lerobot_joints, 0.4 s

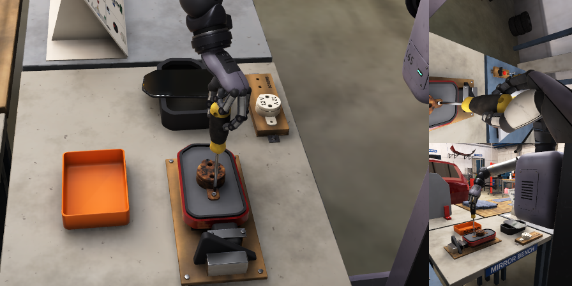R joints 113 35 62 98 144 53 85, 455 15 237, 24 16 -96, -61 79 -2, 26, tips 13 17 104, 20 55 105, 5 56 104, -8 36 46. Torso joints 809. Base. Camera 665 871 969, -17 -73 -67, -98 18 6
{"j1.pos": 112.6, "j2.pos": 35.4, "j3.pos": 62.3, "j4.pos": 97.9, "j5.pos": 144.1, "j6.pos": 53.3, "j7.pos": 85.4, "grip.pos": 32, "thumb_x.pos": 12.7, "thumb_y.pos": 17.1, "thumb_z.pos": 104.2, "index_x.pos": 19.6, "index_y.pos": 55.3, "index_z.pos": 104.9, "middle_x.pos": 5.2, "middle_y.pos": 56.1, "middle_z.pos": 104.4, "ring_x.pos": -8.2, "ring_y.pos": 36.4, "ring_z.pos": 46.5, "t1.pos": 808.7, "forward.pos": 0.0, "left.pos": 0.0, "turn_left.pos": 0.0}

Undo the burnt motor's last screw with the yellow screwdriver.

{"j1.pos": 113.9, "j2.pos": 36.8, "j3.pos": 61.2, "j4.pos": 100.7, "j5.pos": 143.4, "j6.pos": 49.0, "j7.pos": 89.8, "grip.pos": 13, "thumb_x.pos": 15.9, "thumb_y.pos": 45.1, "thumb_z.pos": 95.1, "index_x.pos": 17.9, "index_y.pos": 42.8, "index_z.pos": 100.8, "middle_x.pos": 4.6, "middle_y.pos": 44.3, "middle_z.pos": 99.7, "ring_x.pos": -8.2, "ring_y.pos": 36.5, "ring_z.pos": 46.4, "t1.pos": 808.7, "forward.pos": 0.0, "left.pos": 0.0, "turn_left.pos": 0.0}
